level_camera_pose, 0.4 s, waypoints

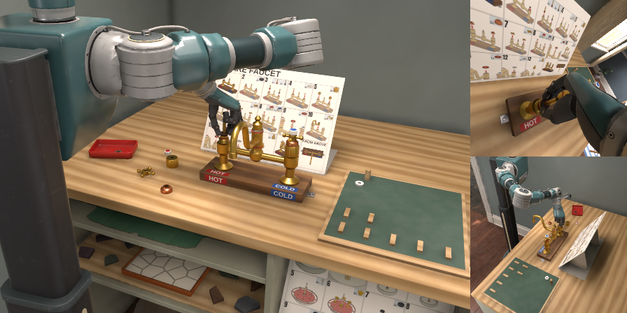R -22 504 1175, 0 100 -1, 93 0 37, 17, tips 15 30 125, 24 62 126, 7 62 125, -10 41 59, -21 41 54. Base. Camera 1512, 1 45 89, 100 -2 0
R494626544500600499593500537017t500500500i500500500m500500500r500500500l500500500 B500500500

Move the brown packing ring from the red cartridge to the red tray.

R493613544500600499592500538003t501506499i499497499m500497499l500499501
